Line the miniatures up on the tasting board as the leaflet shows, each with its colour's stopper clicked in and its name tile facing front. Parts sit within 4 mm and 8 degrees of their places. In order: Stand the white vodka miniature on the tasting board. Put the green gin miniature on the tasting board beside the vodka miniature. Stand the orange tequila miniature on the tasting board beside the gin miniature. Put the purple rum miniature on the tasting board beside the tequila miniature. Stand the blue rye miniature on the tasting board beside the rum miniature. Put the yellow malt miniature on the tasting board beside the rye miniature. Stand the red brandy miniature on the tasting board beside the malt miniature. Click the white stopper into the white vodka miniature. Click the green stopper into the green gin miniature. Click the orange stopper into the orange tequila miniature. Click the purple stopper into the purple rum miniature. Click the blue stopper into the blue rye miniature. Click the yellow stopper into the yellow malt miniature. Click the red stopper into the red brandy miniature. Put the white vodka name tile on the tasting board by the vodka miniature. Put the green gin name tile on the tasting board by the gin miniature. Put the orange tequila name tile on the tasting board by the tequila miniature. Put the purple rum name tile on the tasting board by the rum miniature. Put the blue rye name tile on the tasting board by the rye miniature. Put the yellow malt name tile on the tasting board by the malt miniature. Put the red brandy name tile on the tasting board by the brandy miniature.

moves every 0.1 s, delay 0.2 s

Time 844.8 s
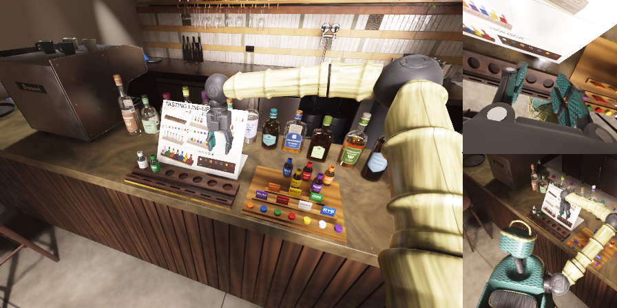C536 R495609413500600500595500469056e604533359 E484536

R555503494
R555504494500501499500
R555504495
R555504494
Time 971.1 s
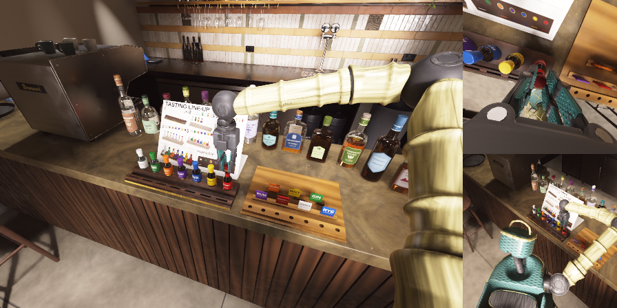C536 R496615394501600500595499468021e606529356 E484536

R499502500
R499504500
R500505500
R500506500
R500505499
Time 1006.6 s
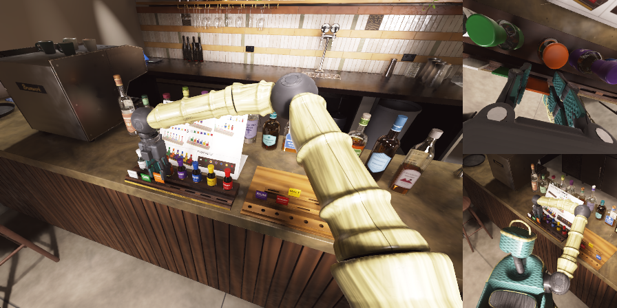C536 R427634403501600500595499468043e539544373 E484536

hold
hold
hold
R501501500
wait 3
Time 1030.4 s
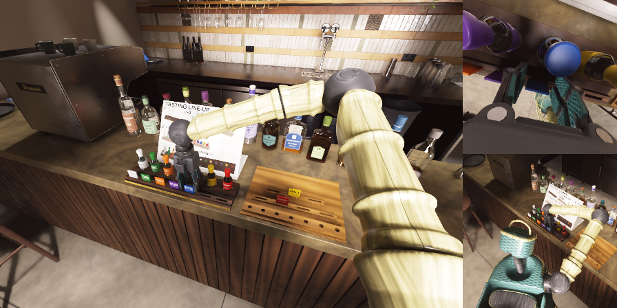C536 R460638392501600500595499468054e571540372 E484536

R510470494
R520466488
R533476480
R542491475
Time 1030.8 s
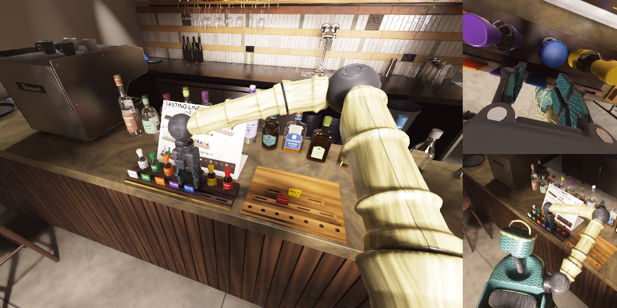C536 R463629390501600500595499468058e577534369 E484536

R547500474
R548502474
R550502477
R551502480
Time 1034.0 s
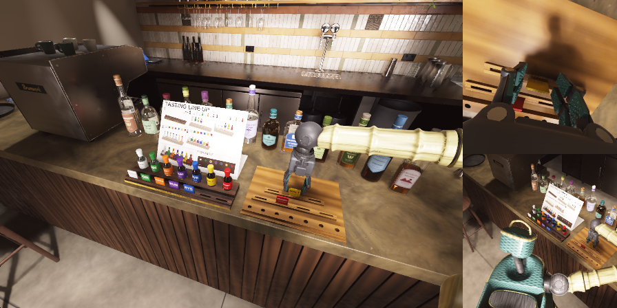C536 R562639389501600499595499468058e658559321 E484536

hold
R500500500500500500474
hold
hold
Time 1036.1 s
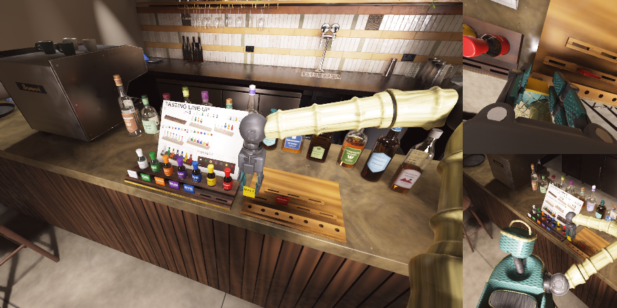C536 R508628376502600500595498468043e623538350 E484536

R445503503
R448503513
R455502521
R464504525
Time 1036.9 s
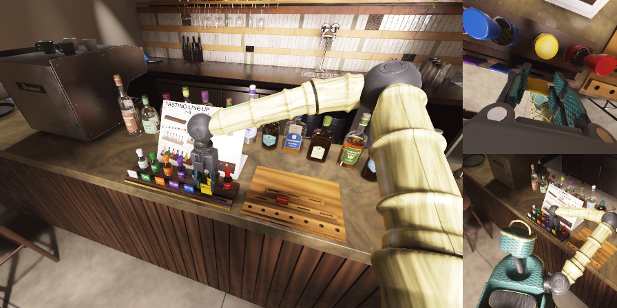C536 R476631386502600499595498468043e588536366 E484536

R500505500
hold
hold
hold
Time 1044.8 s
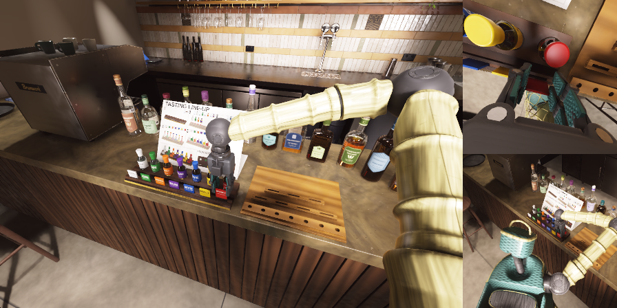C536 R492633381502600500595498468043e604537361 E484536

hold
R500500499
R500502499
R500504500
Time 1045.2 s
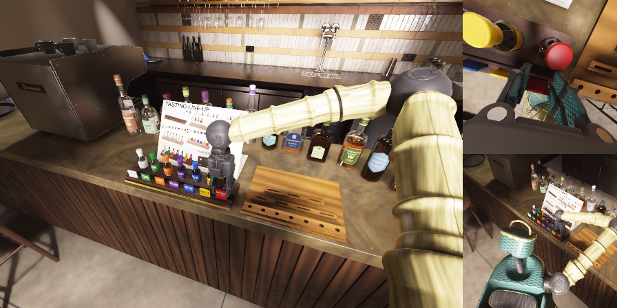C536 R492634381501600500595499468043e604537361 E484536

R500505500
R499505500
R499506500
R500506500
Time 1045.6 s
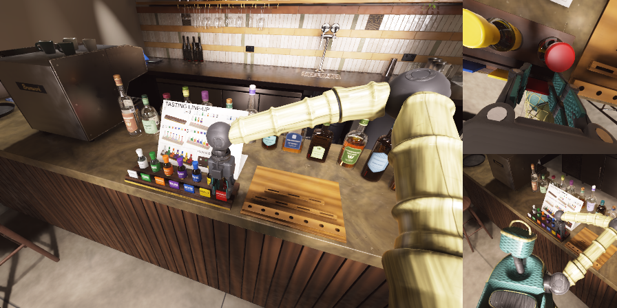C536 R492636381501600500595499468043e603538361 E484536

R500505500
R500504499
hold
hold
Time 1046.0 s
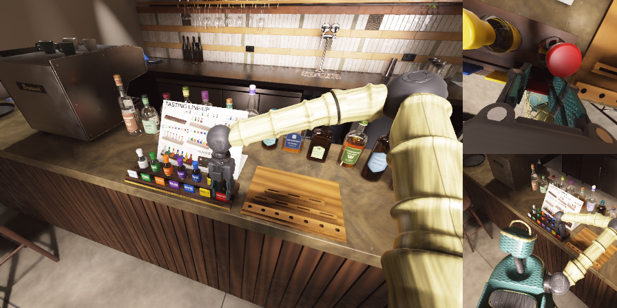C536 R492638381501600500595499468043e603539362 E484536

hold
R500500500500500500511
hold
hold
hold
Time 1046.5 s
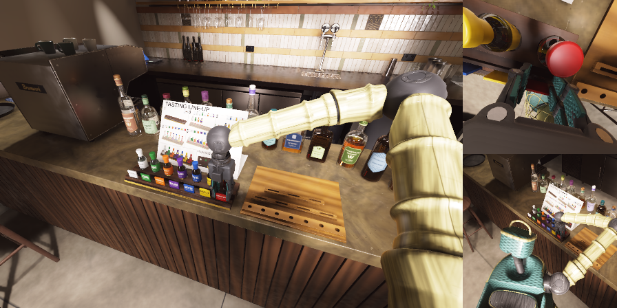C536 R492638381501600500595499468052e603539362 E484536

hold
hold
R500491500
R499480499500500500536
R498466495
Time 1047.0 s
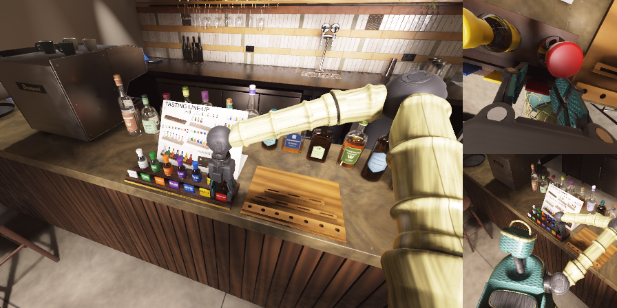C536 R492636381501600500595499468054e603539361 E484536

R496457489
R493455481
R491460474
R491468475
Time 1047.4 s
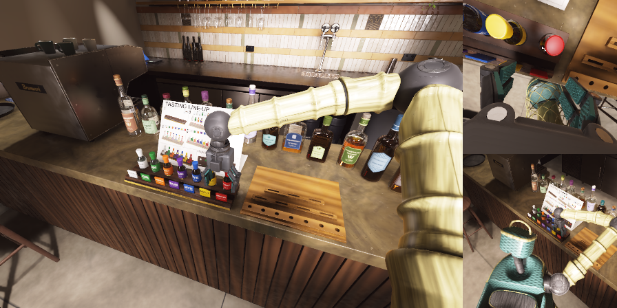C536 R490618375501600500595499468090e605531358 E484536

R492475479e497488496
R495483486e498493498
R497490491e498496499
R498496496
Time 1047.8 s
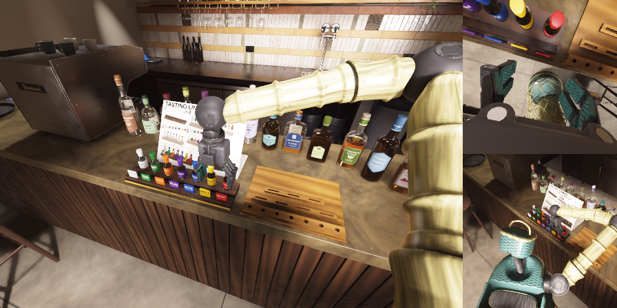C536 R487609368501600500595499468090e604525356 E484536

hold
hold
hold
hold
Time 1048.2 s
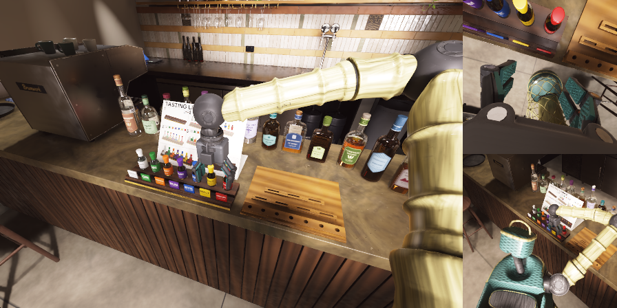C536 R487608367501600500595499468090e604524356 E484536

hold
hold
hold
hold
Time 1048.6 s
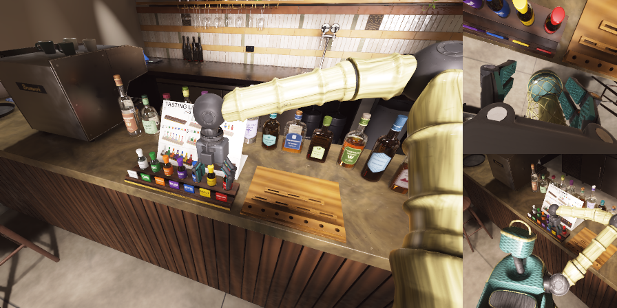C536 R487608367501600500595499468090e604524356 E484536

hold
hold
hold
hold
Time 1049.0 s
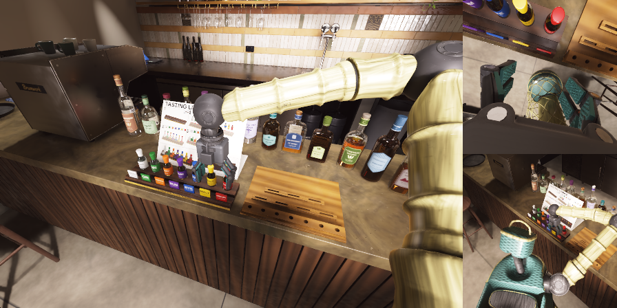C536 R487608367501600500595499468090e604524356 E484536

done
